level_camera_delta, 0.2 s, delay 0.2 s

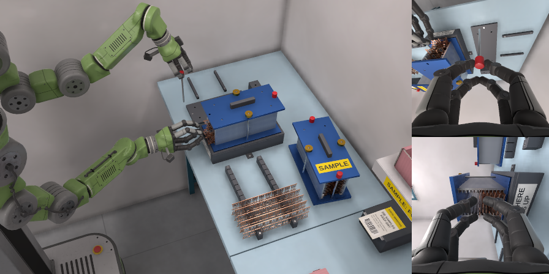R -62 1159 1018, 94 1 33, 0 100 -4, 9, tips 19 -12 146, 18 13 146, -18 13 146, -18 -13 146. L -102 1028 1195, 41 91 7, -17 0 99, 12, tips 19 12 146, 18 -16 146, -18 -6 146, -18 4 146. Base. Camera 1278, -2 76 65, 100 3 0

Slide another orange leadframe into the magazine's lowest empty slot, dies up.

R512518417441510490503t500499500i500502501m500500500r500499500 L500500499500500500488t500487494i498519492m500518491r500481489 B500500500
